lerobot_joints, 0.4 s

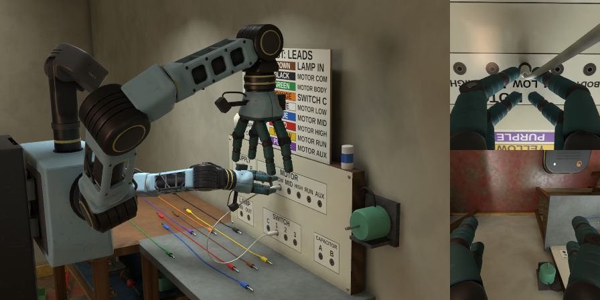R joints 18 136 4 93 -42 108 95, 322 -420 443, 0 0 -100, 0 100 0, 112, tips 19 -66 131, 19 66 131, -19 66 131, -19 -66 131. L joints 57 29 -64 103 -8 -68 -20, 659 88 233, 98 0 -22, 1 100 0, 13, tips 18 16 130, 19 -14 130, -19 -13 130, -19 12 130. Torso joints 684. Base. Camera -242 -1355 691, 45 87 -20, 88 -47 -3
{"right_j1.pos": 17.8, "right_j2.pos": 135.8, "right_j3.pos": 3.9, "right_j4.pos": 93.1, "right_j5.pos": -42.4, "right_j6.pos": 108.3, "right_j7.pos": 95.2, "right_grip.pos": 100, "right_thumb_x.pos": 18.6, "right_thumb_y.pos": -65.8, "right_thumb_z.pos": 131.2, "right_index_x.pos": 18.6, "right_index_y.pos": 65.7, "right_index_z.pos": 131.2, "right_middle_x.pos": -18.6, "right_middle_y.pos": 65.7, "right_middle_z.pos": 131.2, "right_ring_x.pos": -18.6, "right_ring_y.pos": -65.7, "right_ring_z.pos": 131.2, "left_j1.pos": 56.7, "left_j2.pos": 29.1, "left_j3.pos": -64.0, "left_j4.pos": 102.8, "left_j5.pos": -7.6, "left_j6.pos": -68.0, "left_j7.pos": -19.9, "left_grip.pos": 12, "left_thumb_x.pos": 18.4, "left_thumb_y.pos": 15.6, "left_thumb_z.pos": 130.4, "left_index_x.pos": 18.6, "left_index_y.pos": -13.9, "left_index_z.pos": 130.1, "left_middle_x.pos": -18.6, "left_middle_y.pos": -12.8, "left_middle_z.pos": 129.9, "left_ring_x.pos": -18.6, "left_ring_y.pos": 12.1, "left_ring_z.pos": 130.0, "t1.pos": 684.1, "forward.pos": 0.0, "left.pos": 0.0, "turn_left.pos": 0.0}

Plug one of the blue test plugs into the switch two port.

{"right_j1.pos": 18.1, "right_j2.pos": 135.8, "right_j3.pos": 3.8, "right_j4.pos": 93.2, "right_j5.pos": -42.4, "right_j6.pos": 108.4, "right_j7.pos": 95.3, "right_grip.pos": 100, "right_thumb_x.pos": 18.6, "right_thumb_y.pos": -65.8, "right_thumb_z.pos": 131.2, "right_index_x.pos": 18.6, "right_index_y.pos": 65.7, "right_index_z.pos": 131.2, "right_middle_x.pos": -18.6, "right_middle_y.pos": 65.7, "right_middle_z.pos": 131.2, "right_ring_x.pos": -18.6, "right_ring_y.pos": -65.7, "right_ring_z.pos": 131.2, "left_j1.pos": 56.5, "left_j2.pos": 29.3, "left_j3.pos": -64.1, "left_j4.pos": 103.4, "left_j5.pos": -8.0, "left_j6.pos": -68.2, "left_j7.pos": -19.7, "left_grip.pos": 20, "left_thumb_x.pos": 18.4, "left_thumb_y.pos": 19.5, "left_thumb_z.pos": 131.3, "left_index_x.pos": 18.6, "left_index_y.pos": -19.3, "left_index_z.pos": 130.8, "left_middle_x.pos": -18.6, "left_middle_y.pos": -19.5, "left_middle_z.pos": 130.9, "left_ring_x.pos": -18.6, "left_ring_y.pos": 19.2, "left_ring_z.pos": 131.0, "t1.pos": 684.0, "forward.pos": 0.0, "left.pos": 0.0, "turn_left.pos": 0.0}
